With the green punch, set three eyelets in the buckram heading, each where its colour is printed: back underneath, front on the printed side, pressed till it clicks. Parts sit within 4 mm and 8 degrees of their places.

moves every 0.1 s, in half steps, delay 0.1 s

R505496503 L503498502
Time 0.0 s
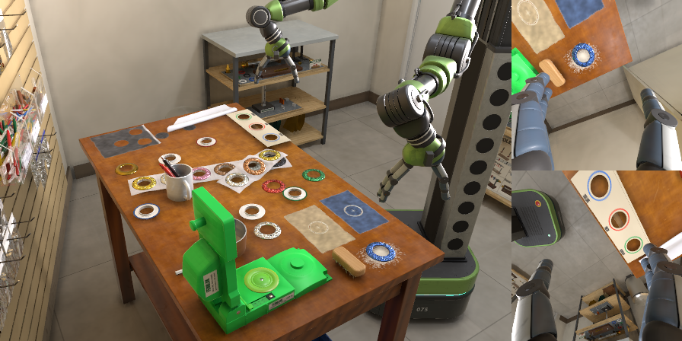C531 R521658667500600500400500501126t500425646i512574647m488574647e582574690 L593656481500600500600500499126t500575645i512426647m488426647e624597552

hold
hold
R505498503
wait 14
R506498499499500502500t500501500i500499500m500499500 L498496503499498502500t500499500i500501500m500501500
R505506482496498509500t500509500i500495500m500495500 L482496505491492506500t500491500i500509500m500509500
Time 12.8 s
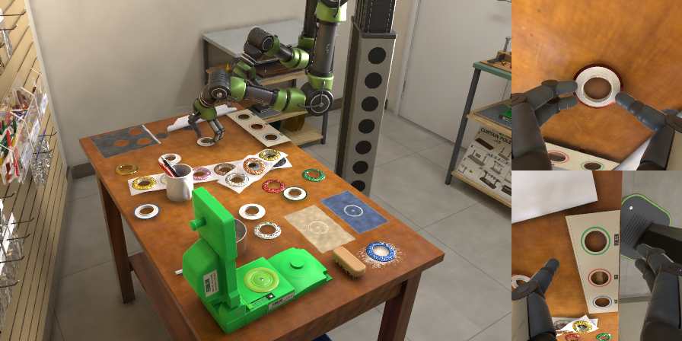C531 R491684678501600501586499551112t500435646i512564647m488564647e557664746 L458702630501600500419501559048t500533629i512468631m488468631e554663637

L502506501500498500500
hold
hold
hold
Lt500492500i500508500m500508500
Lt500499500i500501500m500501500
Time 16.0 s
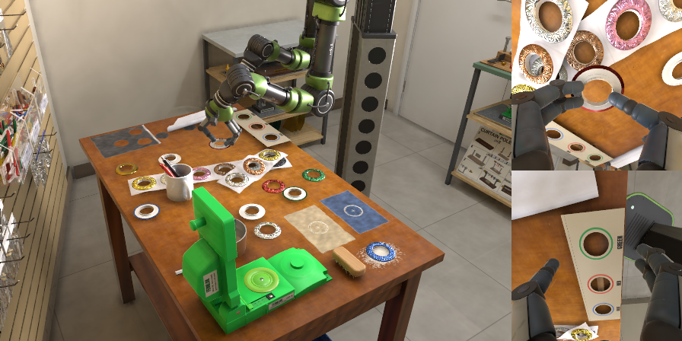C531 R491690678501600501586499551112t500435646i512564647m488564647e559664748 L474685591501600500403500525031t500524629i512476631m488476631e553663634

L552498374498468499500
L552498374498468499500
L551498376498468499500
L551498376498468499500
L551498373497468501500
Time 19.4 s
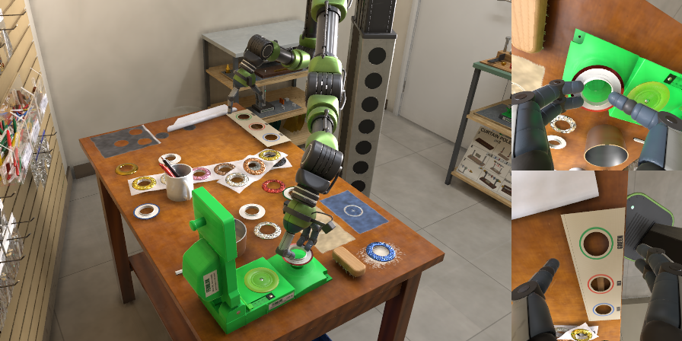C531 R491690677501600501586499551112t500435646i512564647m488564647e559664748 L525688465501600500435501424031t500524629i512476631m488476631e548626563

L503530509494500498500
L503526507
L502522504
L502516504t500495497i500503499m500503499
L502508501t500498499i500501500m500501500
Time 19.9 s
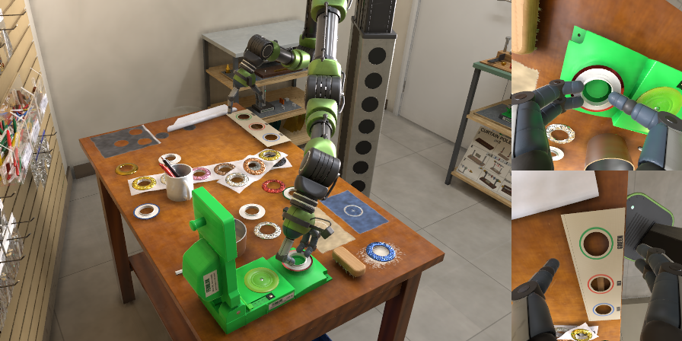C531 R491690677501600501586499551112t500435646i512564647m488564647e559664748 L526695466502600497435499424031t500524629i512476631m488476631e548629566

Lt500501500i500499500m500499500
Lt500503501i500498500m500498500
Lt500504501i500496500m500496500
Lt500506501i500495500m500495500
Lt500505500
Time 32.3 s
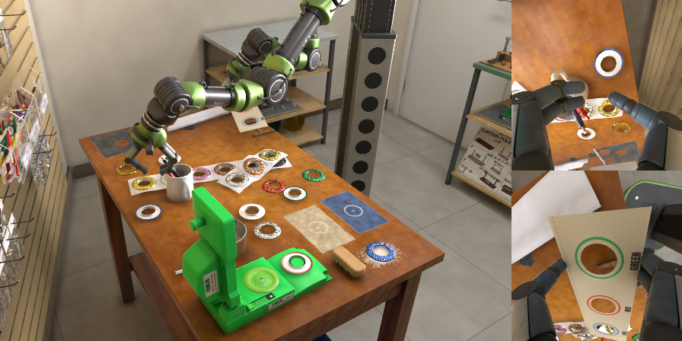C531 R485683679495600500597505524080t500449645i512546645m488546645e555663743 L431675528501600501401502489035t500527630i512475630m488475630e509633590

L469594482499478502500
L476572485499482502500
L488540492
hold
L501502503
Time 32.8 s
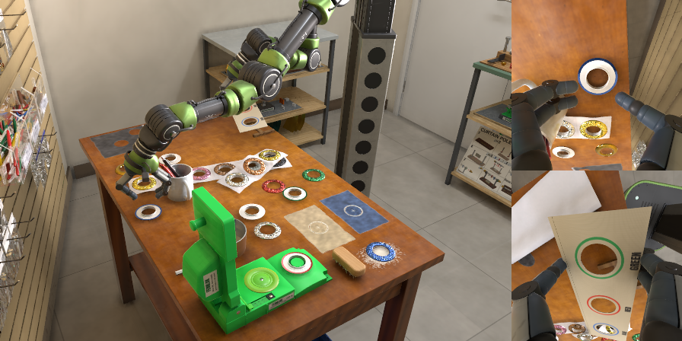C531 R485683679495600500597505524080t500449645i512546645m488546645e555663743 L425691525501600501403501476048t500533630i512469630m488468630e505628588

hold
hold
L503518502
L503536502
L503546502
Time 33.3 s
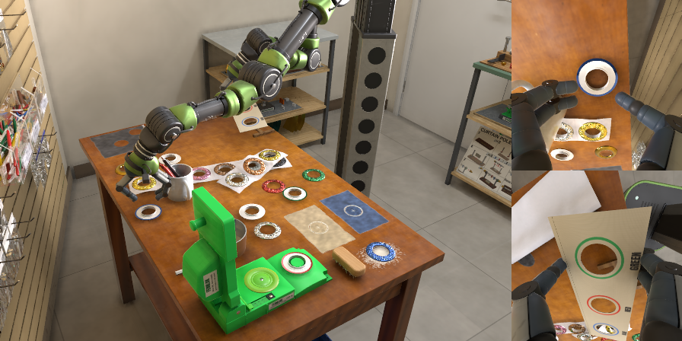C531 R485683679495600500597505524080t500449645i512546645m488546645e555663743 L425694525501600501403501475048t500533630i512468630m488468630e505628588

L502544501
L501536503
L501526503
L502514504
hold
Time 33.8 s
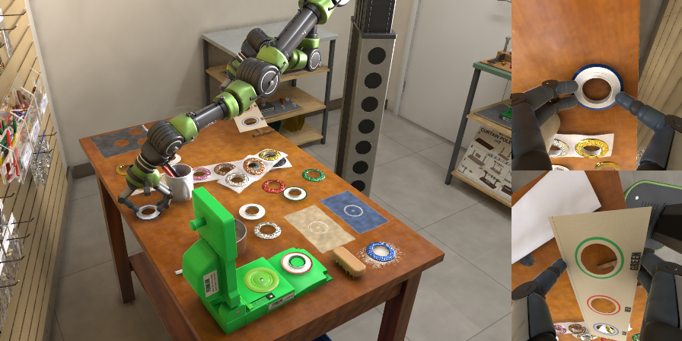C531 R485683679495600500597505524080t500449645i512546645m488546645e555663743 L425703525501600501403501475048t500533630i512468630m488468630e503626586

hold
L503500502
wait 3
Lt500492500i500508500m500509500
L503500502t500499500i500501500m500501500
Lt500497499i500502500m500503500
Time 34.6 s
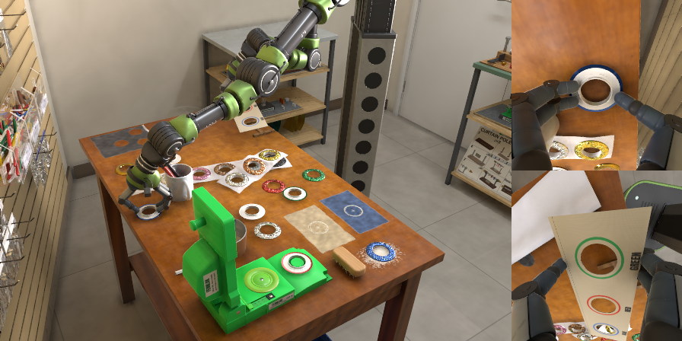C531 R485683679495600500597505524080t500449645i512546645m488546645e555663743 L425703525501600500403501476041t500530629i512471630m488471630e503625586

Lt500497499i500502500m500501500
Lt500496499i500503499m500503499
hold
Lt500498500i500503500m500502500
Lt500498500i500503500m500502500
Li500503500m500502500
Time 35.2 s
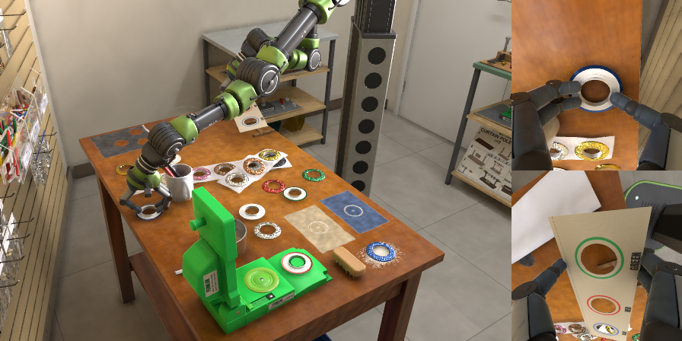C531 R485683679495600500597505524080t500449645i512546645m488546645e555663743 L425704525501600501403501475036t500526628i512473630m488473630e503625586

Li500503500m500502500
Lt500498500m500502500
Li500503499
Li500503499m500502499
Li500504499m500503499
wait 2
Lt500498500
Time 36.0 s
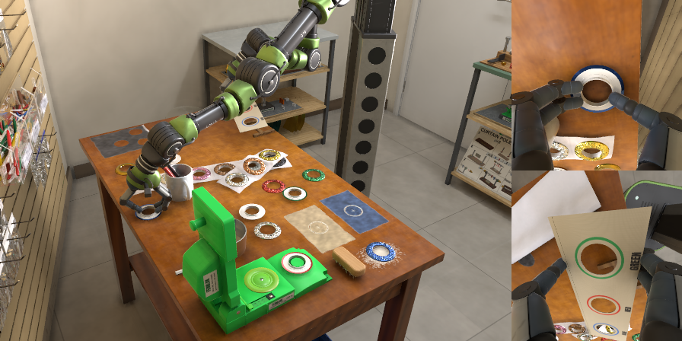C531 R485683679495600500597505524080t500449645i512546645m488546645e555663743 L425703525501600501403501475032t500524628i512475630m488475630e503625586

hold
Lt500497499i500504499m500503499
Lt500496499
Li500505499m500504499
hold
R498496503500504500500 L503496502
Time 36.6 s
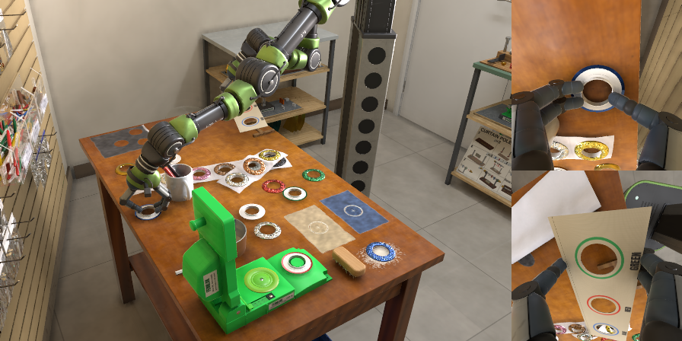C531 R485683679495600500597505524080t500449645i512546645m488546645e555663743 L425703525501600501403501475031t500524628i512475631m488476630e503625586

R491494506499510502500 L503492502
R479488510500520504500 L503484502
R470484514498530506500 L501476503
R460482517500538507500 L501466503t500494498
R456484520500542507500 L502456504
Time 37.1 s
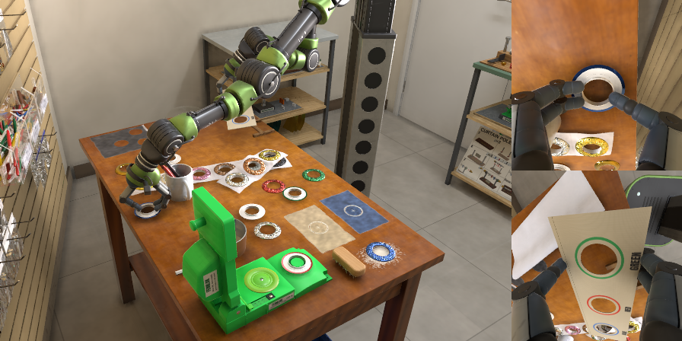C531 R480681680493600501599507510080t500449645i512546645m488546645e554663742 L425701525501600501403501475031t500524629i512476631m488477630e503626587

R454488520500544507500 L502442504
R454492520499544509500 L503428502
R454496520499542509500 L498412506494502506500
R454498520499542509500 L496396514487506513500
R451498521499542509500 L496384528481512521500
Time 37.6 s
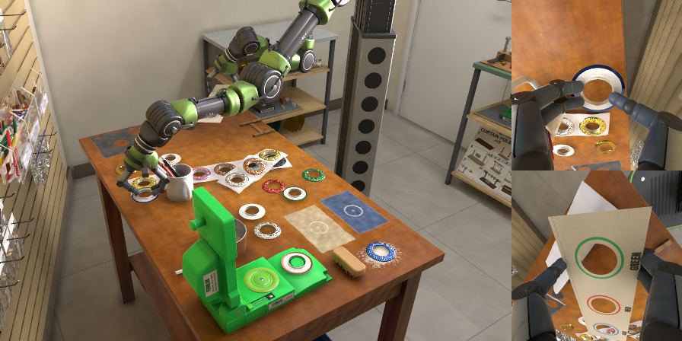C531 R469679684488599503596513477080t500449645i512546645m488546645e548662736 L424686525499600498403498476031t500524629i512476631m488477630e505630589

R453498522500542507500 L499382547478518524500
R458498518500538507500 L506394568478524524500
R467498514501530506500 L515414591480526520500
R479500510500520504500 L528436608485528516500
L537454619488528511500
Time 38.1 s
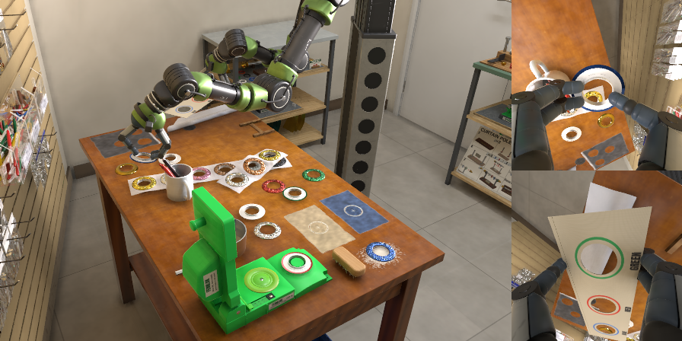C531 R459679688484599507585517450080t500449645i512546645m488546645e541660731 L424663538480597484402479493031t500524629i512476631m488477630e513643599

L547470623491528506500
L551482623492526502500
R502498501 L558494621493526500500
L559502619496526500500
L562510618498526496500
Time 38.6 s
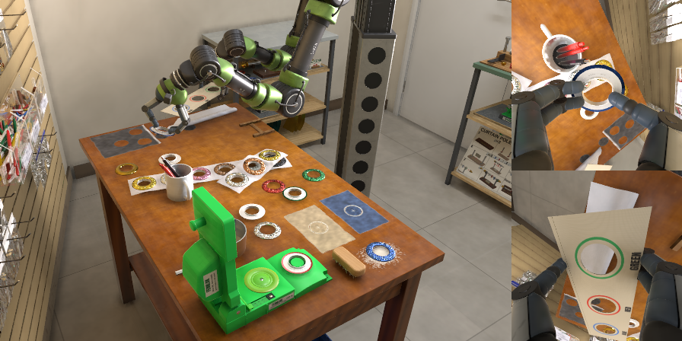C531 R459679688484598507584517448080t500449645i512546645m488546645e541660730 L435658565472594481404475515031t500524629i512476631m488477630e525654614

L563516617499526494500
L564522615501528491500
L566528612502528489500
L566532612503528488500
L567536610503528488500
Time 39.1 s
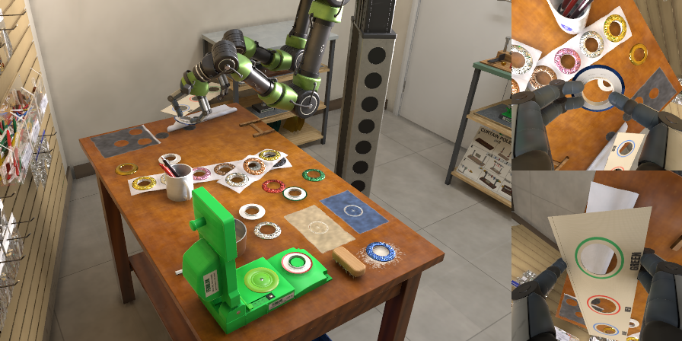C531 R459679688484598507584517448080t500449645i512546645m488546645e540660730 L449662591474595486408480535031t500524629i512476631m488477630e540661627

L567540607503528485500
L565546606505530482500
L563550605506532480500
L562552604507532478500
L561556601507532478500
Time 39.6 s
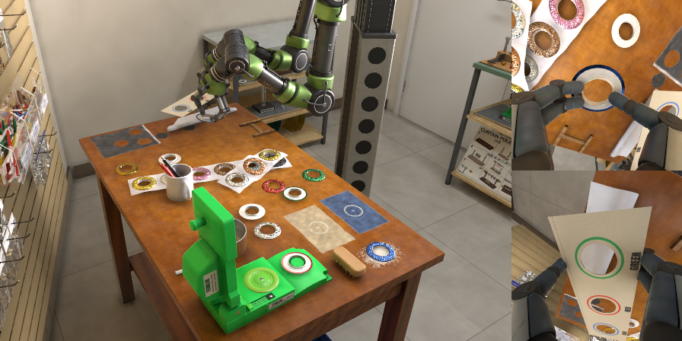C531 R459679688484598507584517448080t500449645i512546645m488546645e540660730 L463672615483598493417490555031t500524629i512476631m488477630e554663636

L559556600505532477500
L552552589507530478500
L543542570505524482500
L529528547503516488500
L517514525
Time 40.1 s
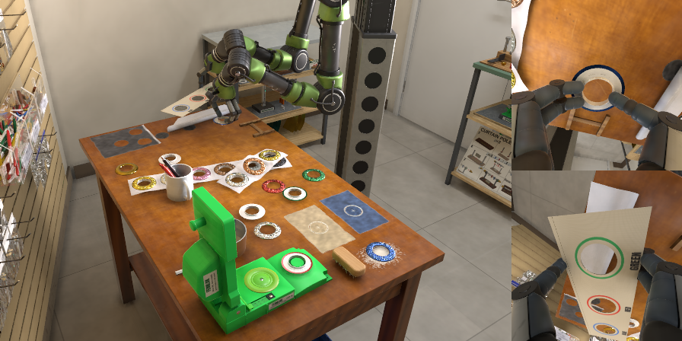C531 R459679688484598507584517448080t500449645i512546645m488546645e540660730 L474684635499600499430500571031t500524629i512476631m488477630e564663639

hold
hold
hold
hold
B500505505
B499512515
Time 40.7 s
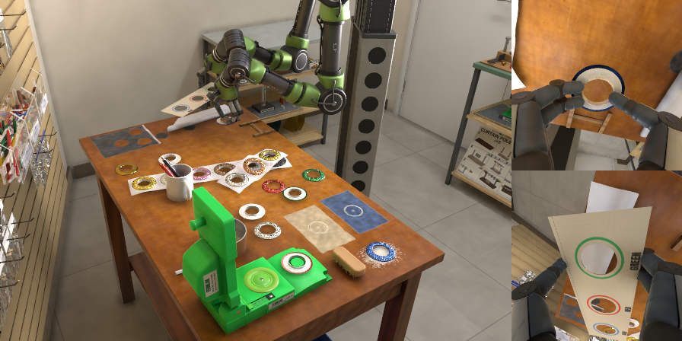C531 R459679688484598507584517448080t500449645i512546645m488546645e540660730 L476685636500600499431501573031t500524629i512476631m488477630e566663639

B498521525
R502498494502500501500 B496530535
B495539544
B494545552
B493551559
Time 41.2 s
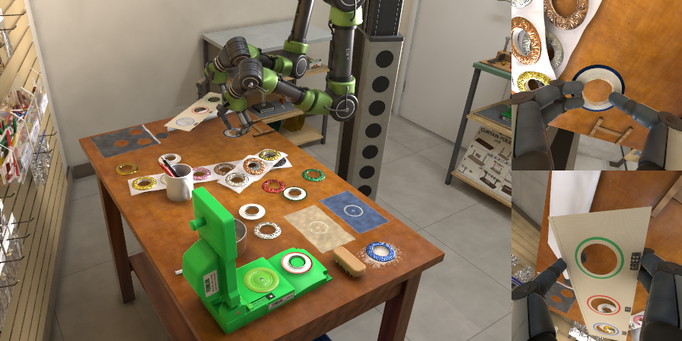C531 R462679658483598505589518459080t500449645i512546645m488546645e538660713 L485685609500600499423501564031t500524629i512476631m488477630e573663625

B492556566
B491560571
R504498499 B491563574
B490565576
B490565577
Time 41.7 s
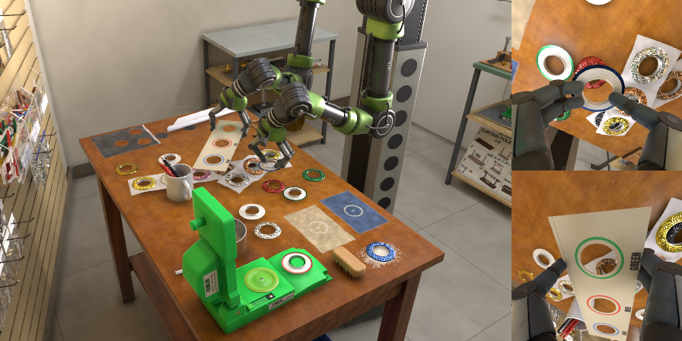C531 R481679597482598501597518484080t500449645i512546645m488546645e541660671 L517685555500600499409501541031t500524629i512476631m488477630e596663595

B490564576
B491562573
B491559569
B492555564
B493549558
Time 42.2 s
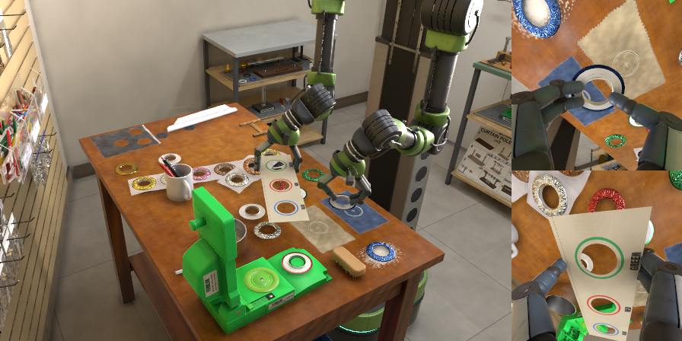C531 R519679540482598496598518511080t500449645i512546645m488546645e556660628 L565685510500600500401500515031t500524629i512476631m488477630e630663570

B495543550
B496535541
B497527532
B498519522
B499510512
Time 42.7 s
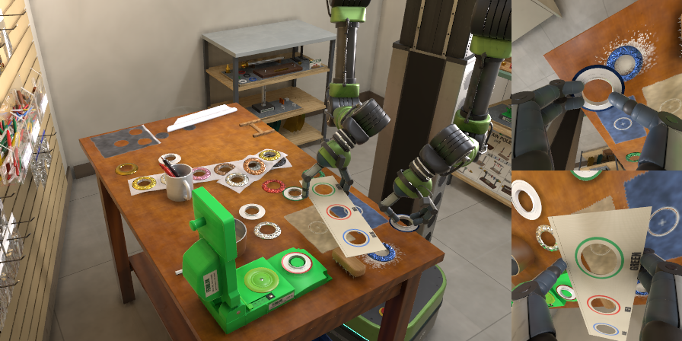C531 R548679513483598493595518527080t500449645i512546645m488546645e571660603 L597685490500600500400500499031t500524629i512476631m488477630e655663559

hold
hold
hold
hold
hold
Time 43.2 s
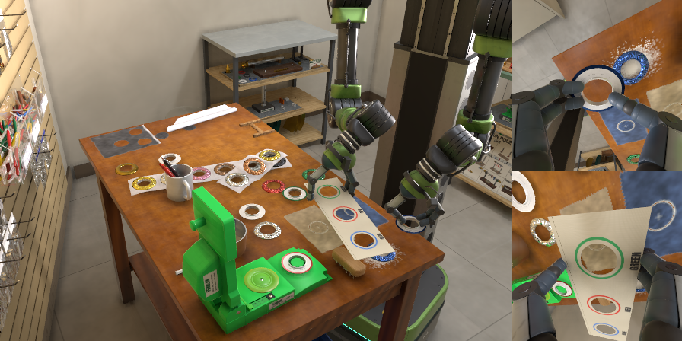C531 R549679512484598493594518528080t500449645i512546645m488546645e573660600 L599685490501600499400501497031t500524629i512476631m488477630e657663558

hold
hold
hold
R484498490
R466498477
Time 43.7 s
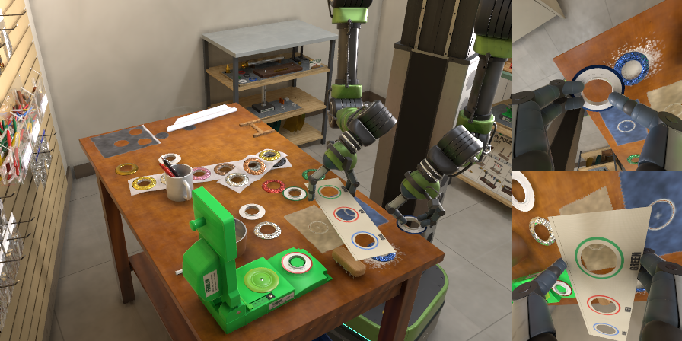C531 R550679511484598493594518528080t500449645i512546645m488546645e573660600 L600685489501600500400501497031t500524629i512476631m488477630e657663558

R441498457498502500500
R420500444
R409504433498502498500
R404512432498502498500
R411530437
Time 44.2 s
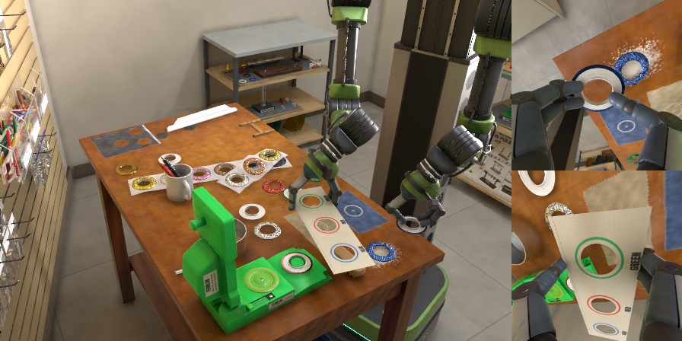C531 R534680499484598493595517527080t500449645i512546645m488546645e569657591 L600685489501600499400501497031t500524629i512476631m488477630e657663558

R421550446496502501500
R439554457496502501500
R457546470
R477526483
hold
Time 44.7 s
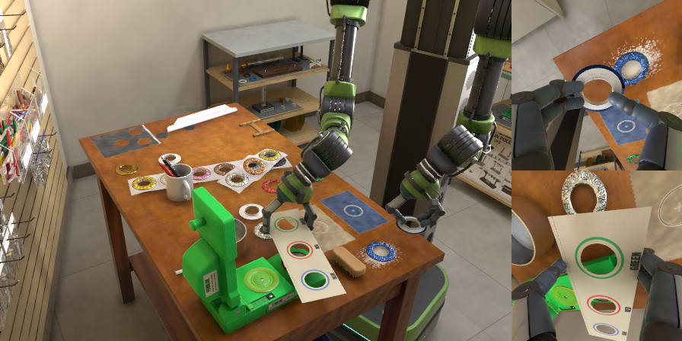C531 R520690488485598492595517525080t500449645i512546645m488546645e563651581 L600685489501600499400501497031t500524629i512476631m488477630e658663559

hold
Lt500494497m500503500
hold
R500502502
R500514502
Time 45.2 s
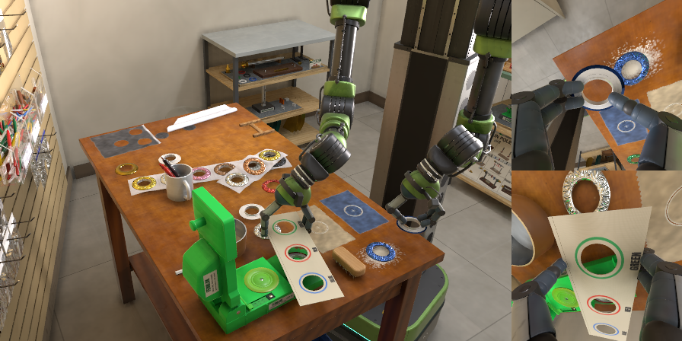C531 R519690488484598491595518525080t500449645i512546645m488546645e562651581 L600685489501600499400501497031t500524628i512475631m488476631e658663559

R500528502502500502500
R500530502
R500522500 Lt500495498
R500516502498500500500 Lt500496498i500504499m500502499
R500514502
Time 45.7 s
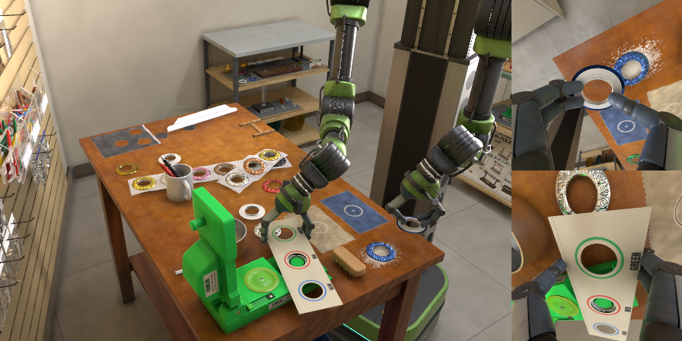C531 R519696487484598492595518525080t500449645i512546645m488546645e563651581 L600685489501600499400501497031t500524628i512475631m488476631e657663559

hold
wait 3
Rt500516500i500490501m500490501
Rt500500501i500500501m500500501
Rt500499500i500501501m500501501
Rt500498500i500502501m500502501
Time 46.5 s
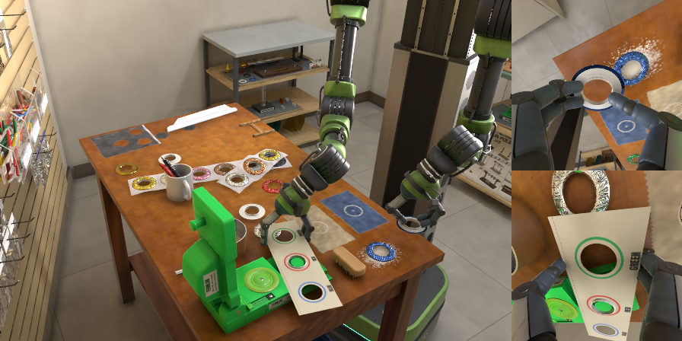C531 R519697487484598492595518525083t500447645i512547646m488547646e563651581 L600685489501600499400501497031t500523628i512475631m488476631e657663559

Rt500498500i500503500m500503500
Rt500494500i500509500m500509500
Rt500485500i500519499m500519499
Ri500516500m500516500
Rt500494500i500509500m500509500
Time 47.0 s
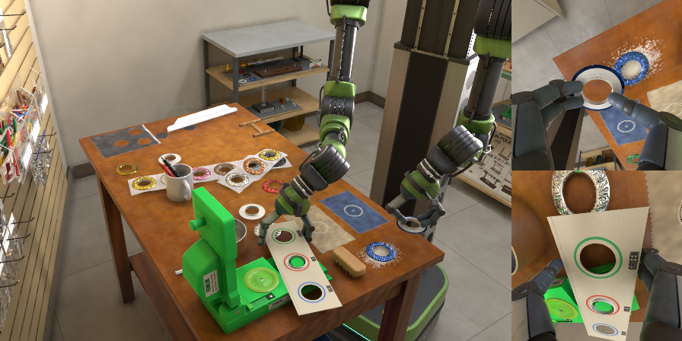C531 R519697488484598492595518525102t500438645i512557647m488558647e563651581 L600685489501600499400501497031t500523628i512475631m488476631e657663559

Rt500501500
Rm500499500
hold
hold
Lt500497499i500504498m500503498
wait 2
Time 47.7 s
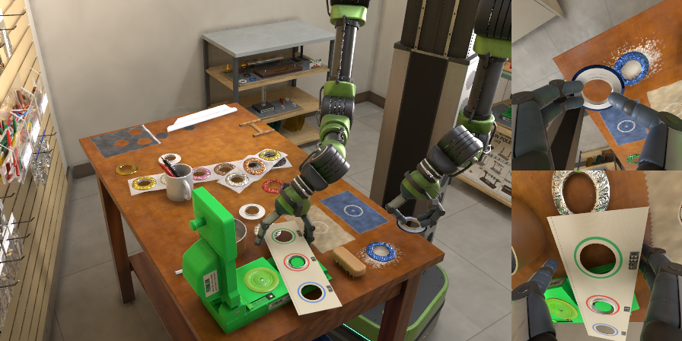C531 R519697488484598492595518525116t500433645i512567647m488566647e563651581 L600685489501600499400501497031t500523628i512475631m488476631e657663559

R503492504
R505482503
R505468503
R503458504
R501450504
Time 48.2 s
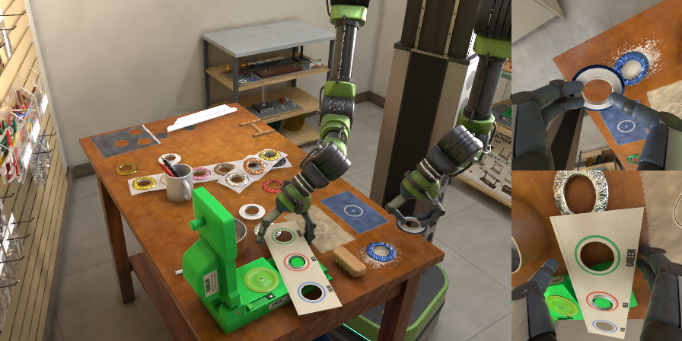C531 R520695488484598492595518525116t500433645i512567647m488566647e563651581 L600685489501600499400501497031t500524629i512476631m488477631e657663559

R499448508t500505500i500496500m500496500
R496458527502502498500t500512500i500488500m500488500
R494472550501502494500t500512500i500488500m500488500
R491486570503502493500t500512500i500488500m500488500
R490494580503502493500t500512500i500488500m500488500
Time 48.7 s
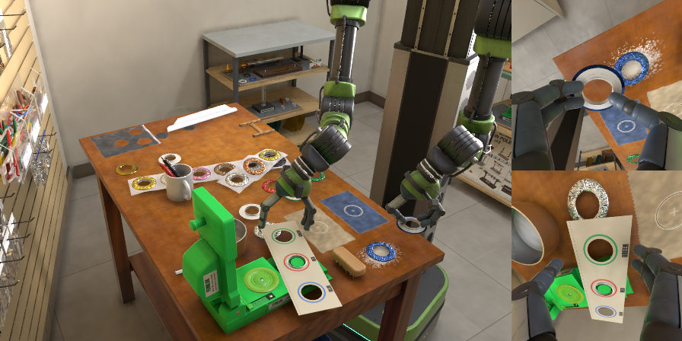C531 R519685492485599492595517525097t500443645i512557647m488556647e563652583 L600685489501600500400501497031t500524629i512476631m488477631e657663559

R489496583503502493500t500512497i500488498m500488497
R489498583503502491500t500512491i500488493m500488492
R489498583503502491500t500513485i500487487m500487486
R489500585505502493500t500512487i500488486m500488487
R489500585505502493500t500511492i500489491m500489492
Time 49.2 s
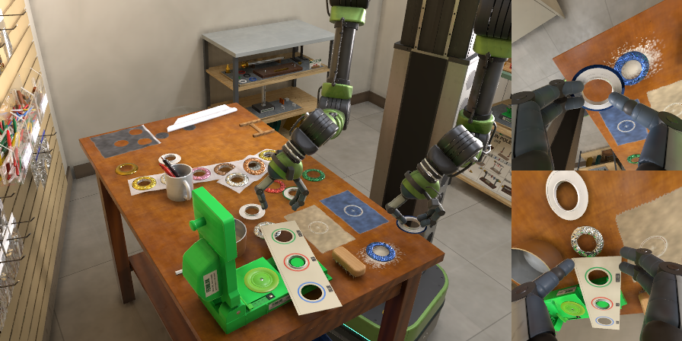C531 R517685510490599494597511524058t500462637i512538640m488537639e563658596 L600685489501600500400501497031t500524629i512476631m488477631e657663558

R491500582503502493500t500511497i500490496m500490497
R491498582503502491500t500506499i500491499m500494499
R489498583503502491500t500505499i500494499m500494499
R489500583505502493500t500501500i500499500m500499500
R489502583505502493500t500505498i500497499m500496499
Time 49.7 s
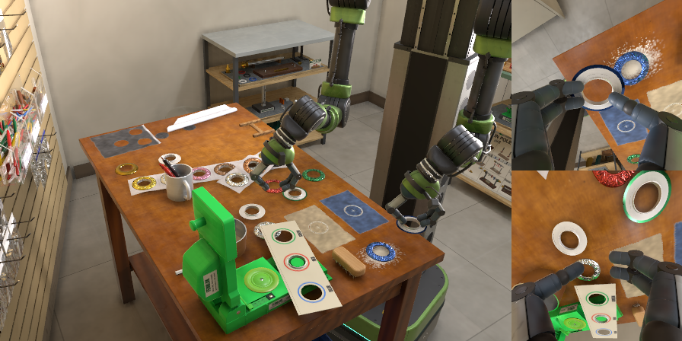C531 R514684528496600496597504522031t500475629i512523631m488524631e564661608 L600685489501600500400501497031t500524629i512476631m488477631e657663558

R491506582505504493500t500503500i500497500m500497500
R490510580503504491500t500505497i500495498m500495498
R490518580503502493500t500500501i500499500m500499500
R490524579503502493500
R491528572503502493500t500499502
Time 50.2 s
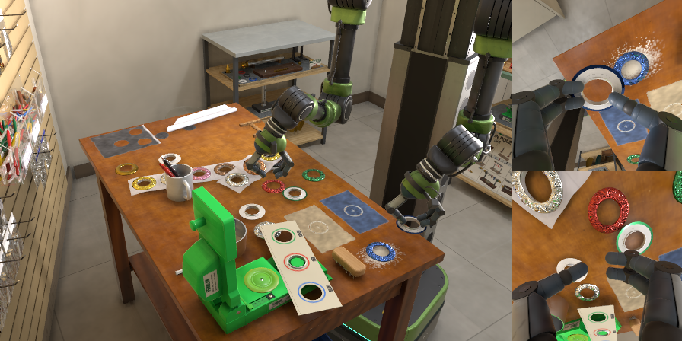C531 R511686546502600499598498520022t500480628i512519630m488519630e568663619 L600685489501600500400501497031t500524629i512476631m488477631e657663558

R494528562503502493500
R495524547
R497518533502500498500
R499510520502500498500
R499504508
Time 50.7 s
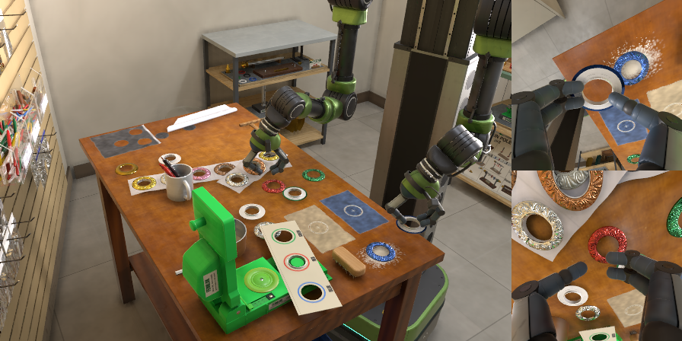C531 R510692559506600501598494519023t500479630i512520630m488520630e573664627 L600685489501600499400501497031t500524629i512476631m488477631e657663558

hold
hold
hold
R502518500
R502538498
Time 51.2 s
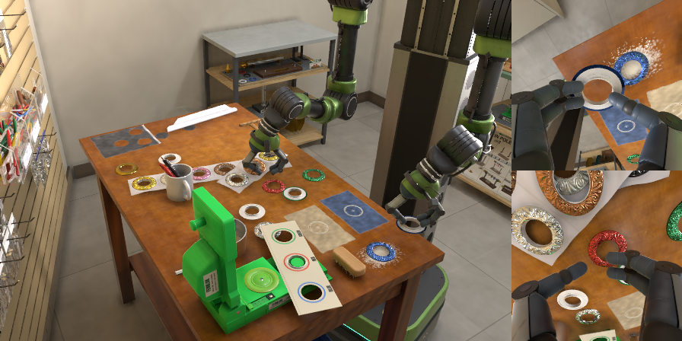C531 R509693560507600501598493519023t500479630i512520630m488520630e573664627 L600685489501600499400501497031t500524629i512476631m488477631e657663558

R502550498500502500500
R502548498
R502538500
R502528500
R502516502
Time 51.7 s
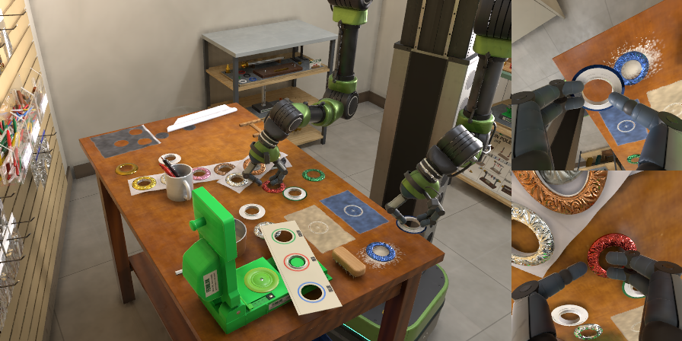C531 R510703559507600501598493518023t500479630i512520630m488520630e574664629 L600685489501600499400501497031t500524629i512476631m488477631e657663558

hold
hold
Rt500504500i500496500m500496500
Rt500505500i500495500
Rt500505500m500495500
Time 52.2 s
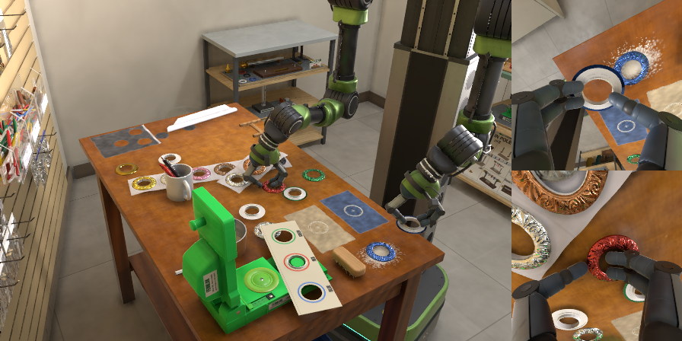C531 R510704559507600501598493518020t500481629i512518630m488518630e574664629 L600685489501600499400501497031t500524629i512476631m488477631e657663558

Rt500505500i500495500m500495500
Rt500505500i500495500m500495500
Rt500505500i500495500m500495500
R500500500t500502500i500495500m500501500
R500502500t500500499i500494499m500500499
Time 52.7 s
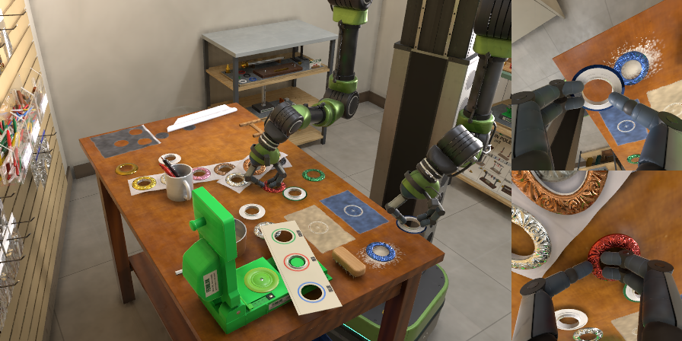C531 R510704559507600501598493518010t500486630i512513631m488514631e574664629 L600685489501600499400501497031t500524629i512476631m488477631e657663558

Rt500500499i500494499
Rt500503499i500498499m500497499
Rt500505498m500496499
Ri500499499
hold
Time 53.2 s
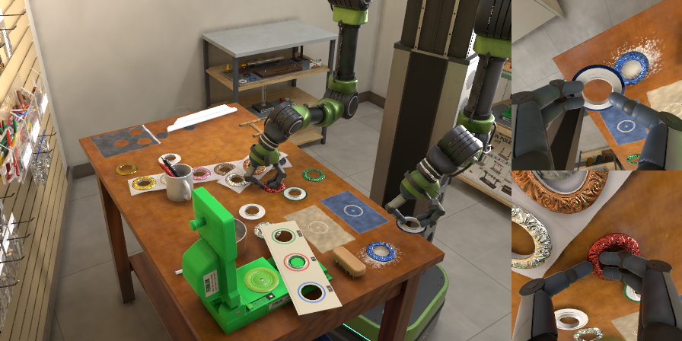C531 R510704559507600501598493518010t500486630i512512631m488514631e574664629 L600685489501600499400501497031t500524629i512476631m488477631e657663558

hold
R503496504
R503488504
R502478502
R502468500t500503499m500498499
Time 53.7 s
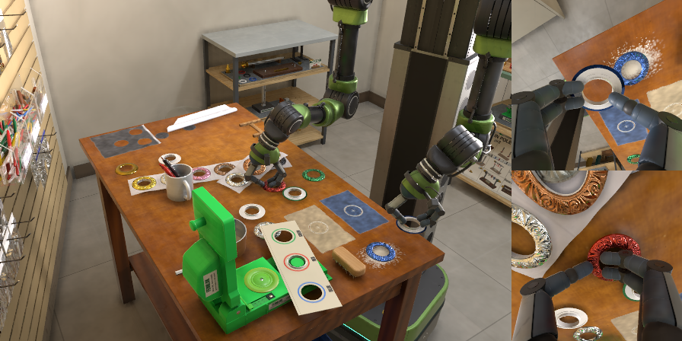C531 R510703559507600501598493518009t500486630i512513631m488513631e574664629 L600685489501600499400501497031t500524629i512476631m488477631e657663558

R501454492500498500500
R503444481500496500500
R506436450500490500500
R510438420500486500500
R513446393500480500500
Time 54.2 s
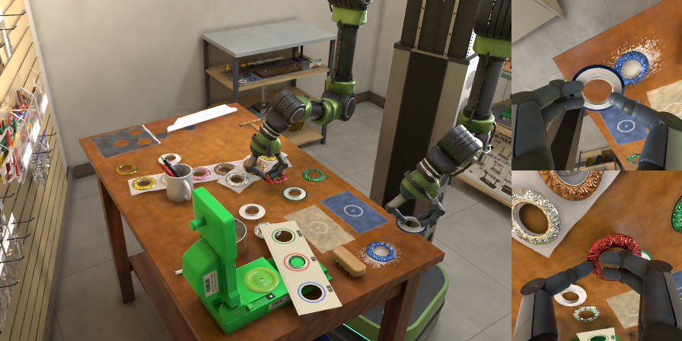C531 R510692554507600501597493522009t500486630i512513631m488513631e571664625 L600685490501600499400501497031t500524629i512476631m488477631e657663558

R515460378500480500500
R516474372500480500500
R516484370500480500500
R516492370500480500500t500503498i500497498
R516496370498480500500m500497498
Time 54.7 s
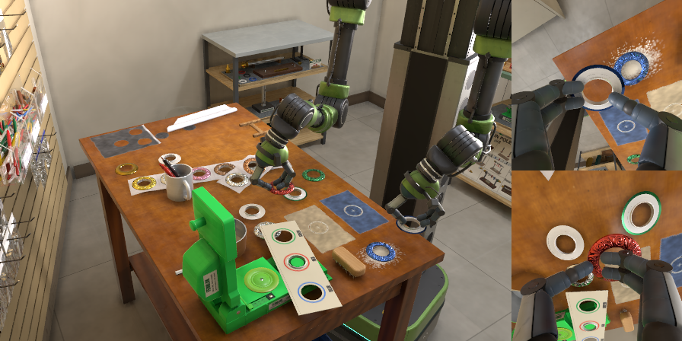C531 R514685526506600503593493537009t500486630i512513631m488513631e562661605 L600685489501600499400501497031t500524629i512476631m488477631e657663558

R516498370498480500500t500504498
R516498370498480498500
R516498370498480498500
R516498370498480500500
R516500370498480500500
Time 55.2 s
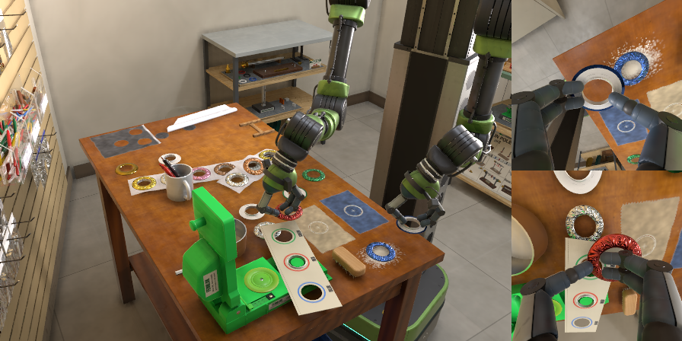C531 R518685496506600505586492551009t500486630i512513631m488513631e557652583 L600685489501600499400501497031t500524629i512476631m488477631e657663558

R516502372496480501500
R515506378496482501500
R513508391496484501500
R509506414498488500500
R506506438498490500500
